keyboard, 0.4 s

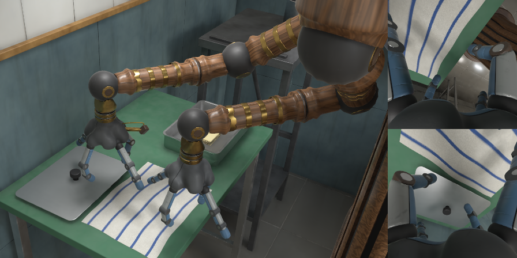R -201 847 1058, 1 100 1, -68 1 -74, 105, tips 0 -63 179, 146 0 158, 0 62 179, -146 0 157. L 41 853 897, 0 100 0, 68 0 73, 105, tips 0 63 179, 145 0 159, 0 -62 179, -142 0 162. Base. Camera 926, 4 54 84, 100 -7 0

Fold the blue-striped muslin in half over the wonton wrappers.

R> d32 f17 s31 e1 L> a33 f12 w23 ring 0 0 -1
